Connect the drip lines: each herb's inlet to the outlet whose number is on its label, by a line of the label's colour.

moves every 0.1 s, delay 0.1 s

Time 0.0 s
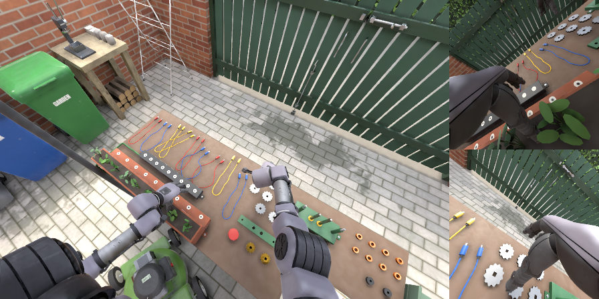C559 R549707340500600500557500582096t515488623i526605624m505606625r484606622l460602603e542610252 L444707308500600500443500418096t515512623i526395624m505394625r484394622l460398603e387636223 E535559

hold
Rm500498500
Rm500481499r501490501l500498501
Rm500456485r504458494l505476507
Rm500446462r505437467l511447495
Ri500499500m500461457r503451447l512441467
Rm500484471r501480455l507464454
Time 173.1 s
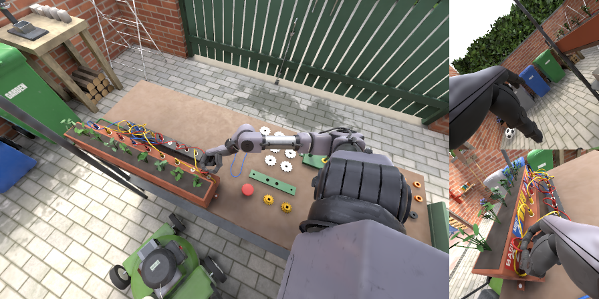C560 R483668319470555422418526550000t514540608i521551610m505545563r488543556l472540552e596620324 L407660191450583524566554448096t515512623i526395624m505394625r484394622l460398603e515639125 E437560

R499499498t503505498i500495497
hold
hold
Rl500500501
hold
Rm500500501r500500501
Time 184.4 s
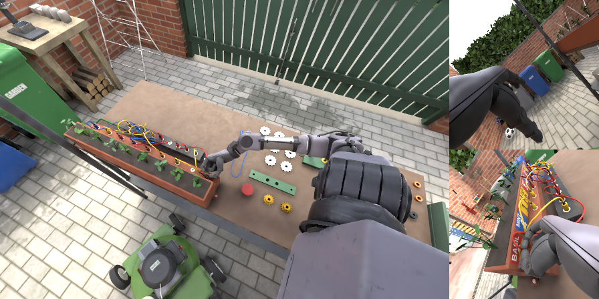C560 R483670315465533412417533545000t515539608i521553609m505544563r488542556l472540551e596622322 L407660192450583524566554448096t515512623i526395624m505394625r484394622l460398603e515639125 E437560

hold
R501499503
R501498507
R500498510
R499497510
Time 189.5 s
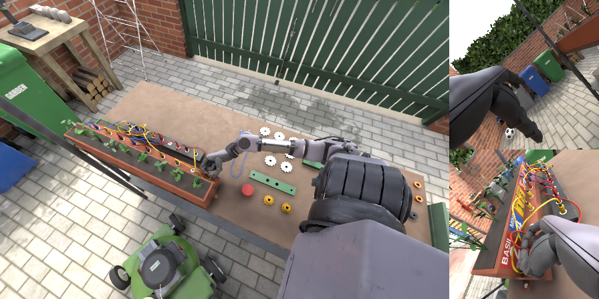C560 R482674318466539414417530547000t517538607i521553609m505544563r488542556l472540551e594626319 L407660192450583524566554448096t515512623i526395624m505394625r484394622l460398603e516640125 E437560

R501495501
Rt501508496i499492495m500501500r500501499
Rt502509496
Rt502510495i499491494
hold
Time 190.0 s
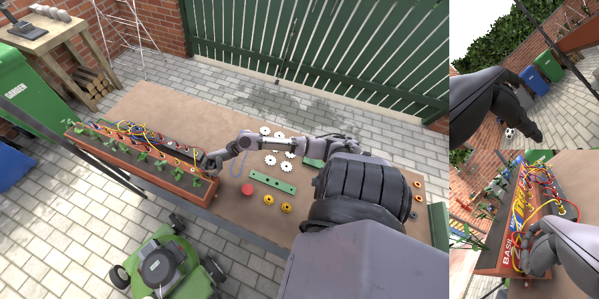C560 R483672318466539414417531547000t515540608i521553610m505545563r488543555l472540551e594624321 L407660192450583524566554448096t515512623i526395624m505394625r484394622l460398603e515639125 E437560

R499500500t502505497i500495496m500499503r500499503l500499501
Rt501498499i500502498m500498507r500497506l501498505
R500500501t501493501i501507500m500500508r500499506l501498506
R501498503t501493501i501507501m500499508r500498507l500498506
R502492506501500499500t501494501m500500505r500499505l500500504
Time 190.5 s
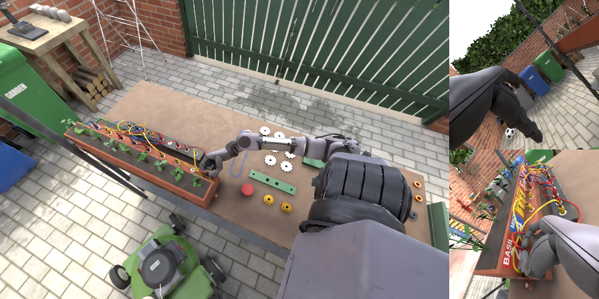C560 R482672318466539414417531547001t515535608i522558609m505544570r489541561l473538557e594624321 L407660191450583524566554448096t515512623i526395624m505394625r484394622l460398603e515639125 E437560

R503485511502500497500t500498500
R505480522510499492500
R507478532518498487500r500500501
R509482536524497485500
R511489536526495485500
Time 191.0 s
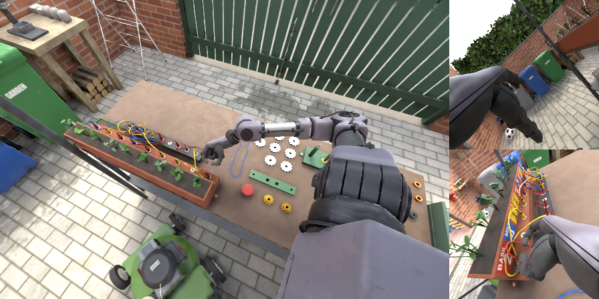C560 R485664329475558423421533551006t515532608i522561610m505544574r489540566l473538560e595610333 L407660192450583524566554448096t515512623i526395624m505394625r484394622l460398603e515639125 E437560

R513494535528494485500
R514498535528493486500
R515501535528492486500
R517503534528492487500
R519506533529491488500
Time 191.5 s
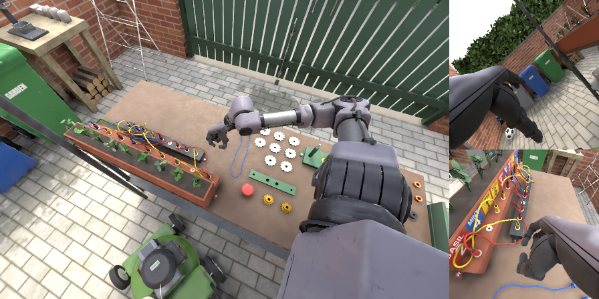C560 R493663350502592461422526557005t515532608i522561610m505544574r489540566l473538560e593600339 L407660192450583524566554448096t515512623i526395624m505394625r484394622l460398603e515639125 E437560

R521508532528490489500
R523511531529490490500
R525513531530489491500
R527516530530489493500
R528518528529490495500
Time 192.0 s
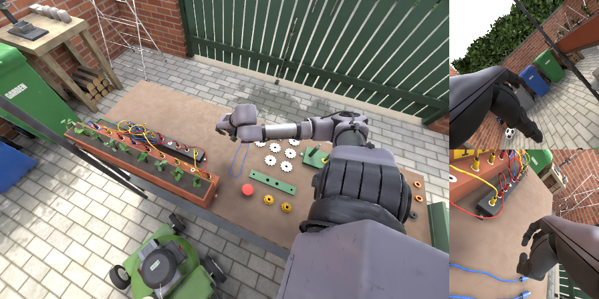C560 R505668369521597514415511552005t515532608i522561610m505544574r489540566l473538560e596610333 L407660191450583524566554448096t515512623i526395624m505394625r484394622l460398603e515639125 E437560

R529521526528491496500
R527521522525492498500
R524521517522493500500
R521520513519494501500
R516520509512496502500
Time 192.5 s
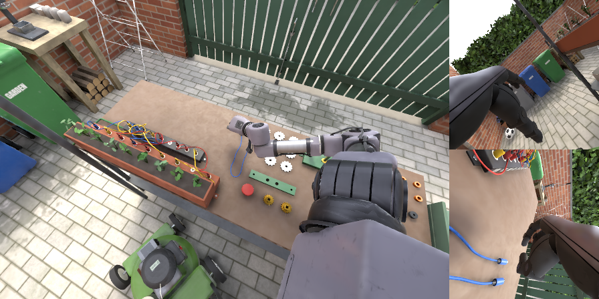C560 R519677383519580558409492540005t515532608i522561610m505544574r489540566l473538560e604615321 L407660192450583524566554448096t515512623i526395624m505394625r484394622l460398603e515639125 E437560

R512518506507497502500
R507512503
R504508501501500501500
R501504500
hold
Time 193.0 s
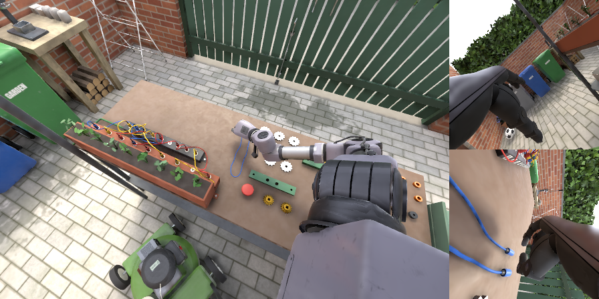C560 R523684385515574565408486536005t515532608i522561610m505544574r489540566l473538560e606618315 L407660192450583524566554448096t515512623i526395624m505394625r484394622l460398603e515639125 E437560

hold
hold
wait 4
R500510500
R500520499t500501500i500498500
R500523498t500502499i500498499
